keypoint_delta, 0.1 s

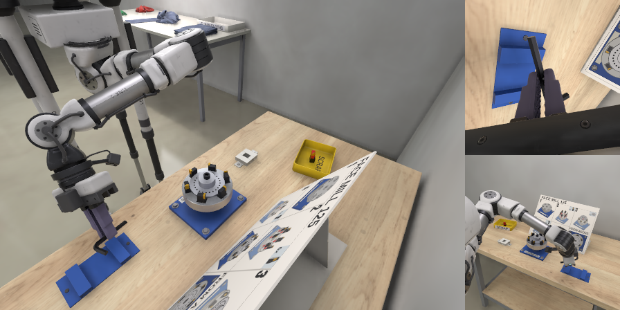R -250 437 263, 37 83 -42, 89 -44 -10, 7. Base. Camera 1329, 1 64 77, 100 -2 0

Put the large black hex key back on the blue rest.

R472516470512506526494509513 B500500500
